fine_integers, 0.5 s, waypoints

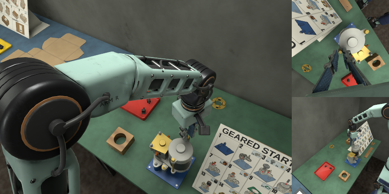R 477 -28 1070, -1 1 -100, -91 41 1, 16. Base. Camera 163 -159 1719, 45 42 -79, 58 -81 -10
47723,-2820,107048,16965,-26372,-156,1637,0,0,0

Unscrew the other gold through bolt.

47735,-2820,107043,8102,-30251,-81,640,-8,10,0
